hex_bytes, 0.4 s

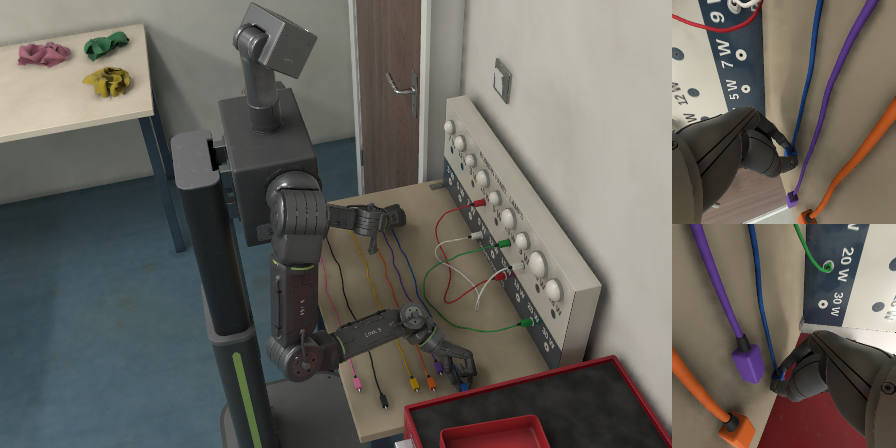R 206 1428 1021, 17 69 -70, 97 0 24, 3, tips 13 28 105, 13 50 106, 5 37 62, -8 34 55, -18 33 49. L 69 1427 1585, -17 70 70, -97 0 -23, 3, tips 13 -28 104, 14 -50 106, 5 -36 61, -8 -34 55, -18 -33 50. Base. Camera 1440, -4 67 74, 100 6 0

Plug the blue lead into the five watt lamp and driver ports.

7CB8047897F78007F5FFF80A8377EE8057D67F18018027DA8017FF7E180A8017E37D27FC788800800800FFA8027D87F18048207F18017FE7DA8018017E08018007E1800800800
